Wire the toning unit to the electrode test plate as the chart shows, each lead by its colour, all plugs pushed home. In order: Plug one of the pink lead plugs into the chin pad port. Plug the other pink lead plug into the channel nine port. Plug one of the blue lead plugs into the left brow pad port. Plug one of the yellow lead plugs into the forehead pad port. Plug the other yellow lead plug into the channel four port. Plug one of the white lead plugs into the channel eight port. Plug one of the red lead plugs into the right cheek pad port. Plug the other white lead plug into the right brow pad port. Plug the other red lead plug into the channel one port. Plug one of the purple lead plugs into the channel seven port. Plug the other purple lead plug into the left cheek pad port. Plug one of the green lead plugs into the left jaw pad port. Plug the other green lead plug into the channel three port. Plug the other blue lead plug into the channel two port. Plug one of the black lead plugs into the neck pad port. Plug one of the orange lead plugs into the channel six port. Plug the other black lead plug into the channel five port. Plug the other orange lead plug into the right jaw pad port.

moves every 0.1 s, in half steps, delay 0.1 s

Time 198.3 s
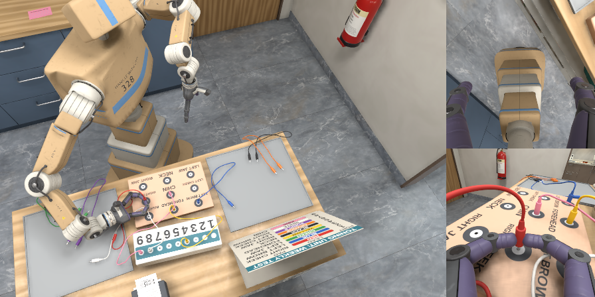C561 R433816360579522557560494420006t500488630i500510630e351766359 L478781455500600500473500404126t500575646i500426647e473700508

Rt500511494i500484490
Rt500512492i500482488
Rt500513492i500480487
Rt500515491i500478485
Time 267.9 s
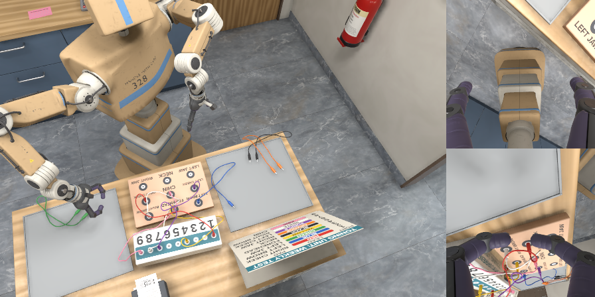C561 R393801351536593513496488599023t500480630i500520631e341696376 L486781442500600500450500414126t500575646i500426647e495700494

R418504476484414501500
R422510478487418499500
R428516479491422497500
R445526487493440497500
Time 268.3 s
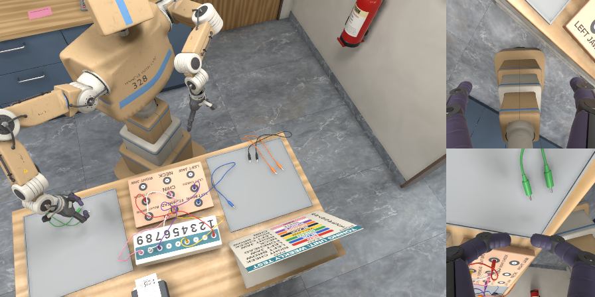C561 R375803345524594523438497578023t500480630i500520631e347694373 L486781442500600500450500414126t500575646i500426647e495700494

R467532494496466498500
R486520500497486499500
R495504503498496501500
hold
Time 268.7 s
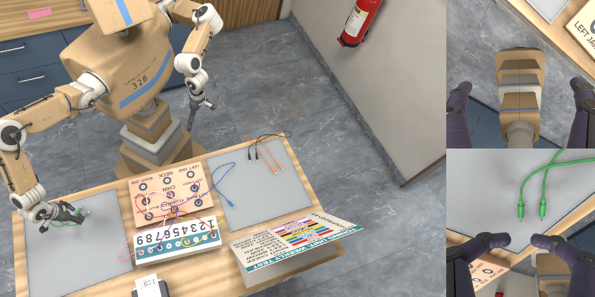C561 R369808343520594526422500562023t500480630i500520631e351698368 L486781442500600500450500414126t500575646i500426647e495700495

hold
hold
R498498501
R501510504500498500500
R506532508500496500500
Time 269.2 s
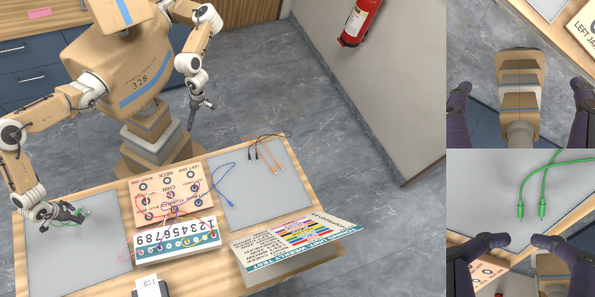C561 R369808343520595526422500562023t500480630i500520631e351698368 L486781442500600500450500414126t500575646i500426647e495700494

R507548507499494498500
R506556508497494499500
R506552506498496501500
R508542502
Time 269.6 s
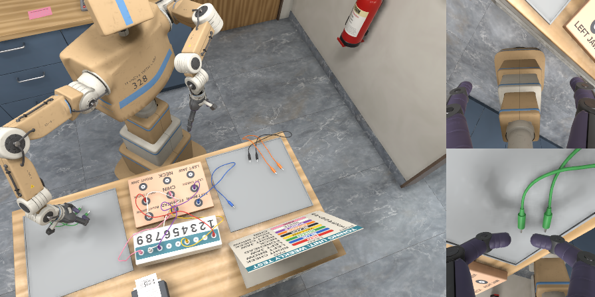C561 R370819345519595526419500559023t500480630i500520631e351706364 L486781442500600500450500414126t500575646i500426647e495700494

R508532497
R509520496
R508510497t500505500i500495499
R504504499i500495500
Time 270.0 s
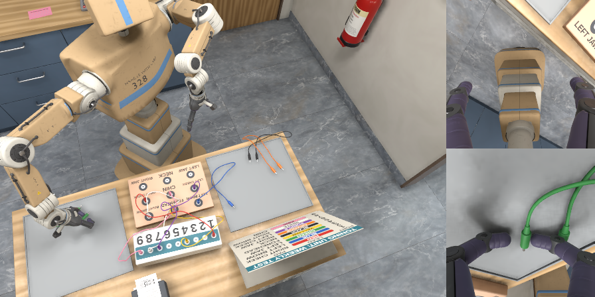C561 R372826344519595527419499558023t500480630i500519630e352713362 L486781442500600500450500414126t500575646i500426647e495700495

R501502502499500498500
Rt500502501i500496501
Ri500496501
Rt500497501
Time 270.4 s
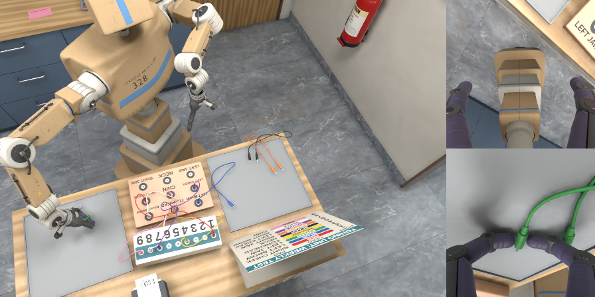C561 R373827343519595526419500558012t500486629i500514629e352714362 L486781442500600500450500414126t500575646i500426647e495700494

Rt500499500i500498500
Rt500506497i500491495
Rt500512494i500484490
Rt500512493i500483489
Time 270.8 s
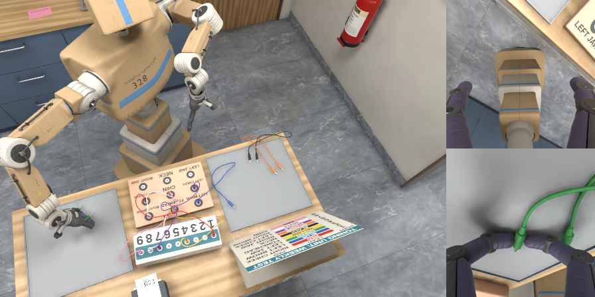C561 R373827343519595526419500558008t500486628i500511629e352714362 L486781442500600500450500414126t500575646i500426647e495700494

Rt500513494i500482490
hold
hold
Rt500512493i500481489
hold
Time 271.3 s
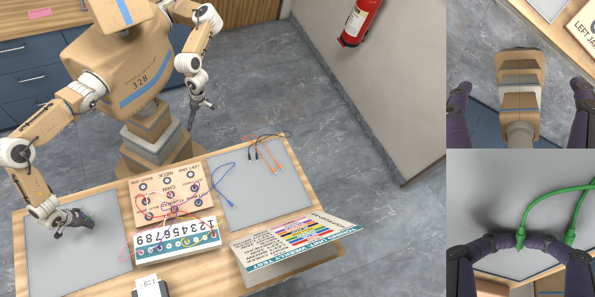C561 R373827343519595526419501558006t500488628i500510629e352714362 L486781442500600500450500414126t500575646i500426647e495700494

R498486504501502502500
R499460503503504501500
R503432501509520503500t500511493i500484490
R501414502521548510500t500508495i500489493
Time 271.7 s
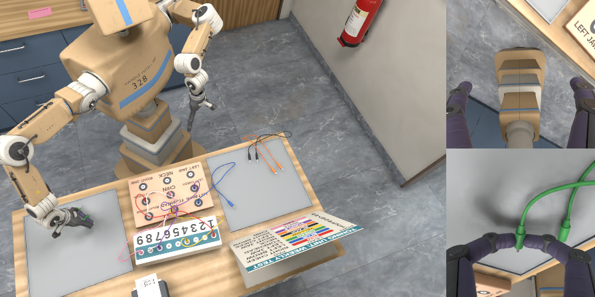C561 R373822343519594527421499561006t500487629i500510629e352711362 L486781442500600500450500414126t500575646i500426647e495700494

R507406507531566513500
R518406512534572515500t500510494i500487492
R539420522536572517500t500511493i500485490
R563440532537574519500t500512492i500483488
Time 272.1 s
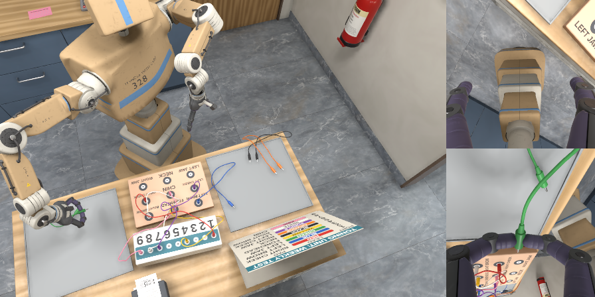C561 R376802344525590536460476589006t500487629i500510629e350702367 L486781442500600500450500414126t500575646i500426647e495700495

R577464539538572520500t500513492i500482488
R585482544540572519500t500515491i500480487
R589494546540572519500
R590496548540572519500
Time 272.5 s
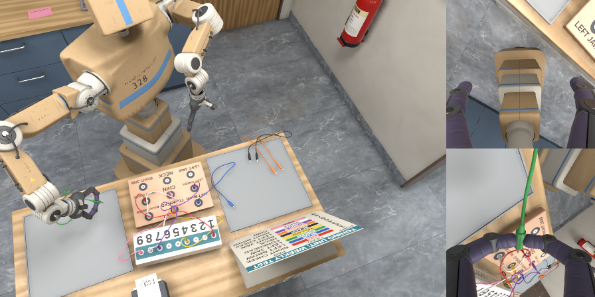C561 R394796352535583544515449585005t500488629i500510629e347704368 L486781442500600500450500414126t500575646i500426647e495700494

R590498548542572520500
R590498548544570519500
R592498547543570517500
R593498548544570516500
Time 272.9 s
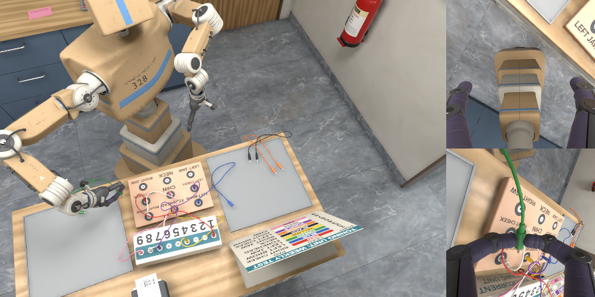C561 R415796362547575547560434545005t500489629i500510630e343715366 L486781442500600500450500414126t500575646i500426647e495700494

R594498550548568514500
R597498550550568510500
R597498550552566509500
R601498553557566505500
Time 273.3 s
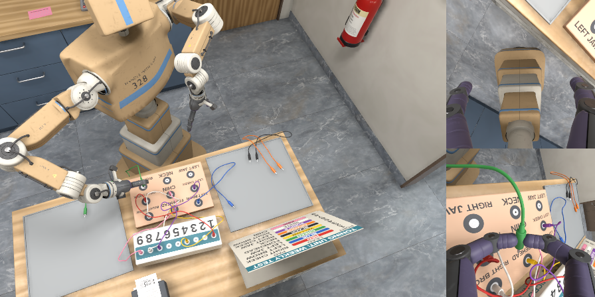C561 R436796372563564544575436486005t500489629i500510630e344722364 L486781442500600500450500414126t500575646i500426647e495700494

R601500553559562501500
R600500551559558498500
R601504553561554497500
R597508550563548493500
